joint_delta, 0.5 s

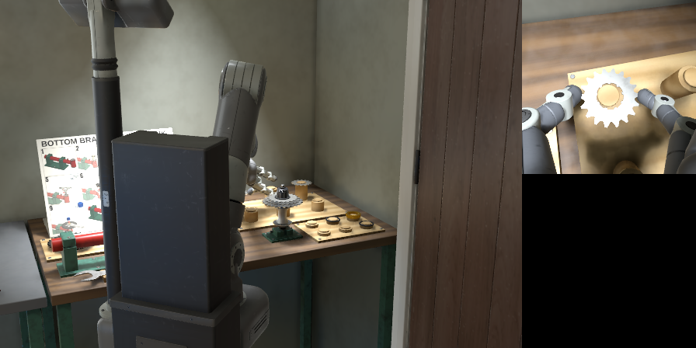R joints 3 25 23 106 0 10 69, 726 240 65, 60 34 -72, 51 -86 2, 71, tips 0 -47 175, 30 125 157, 0 48 179, -30 122 159. Torso joints 562. Base. Camera -1137 -600 683, 89 36 -26, 37 -93 -1

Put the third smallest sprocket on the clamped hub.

R484445472516502529521485t500511498m500488499r500503497 B500500500
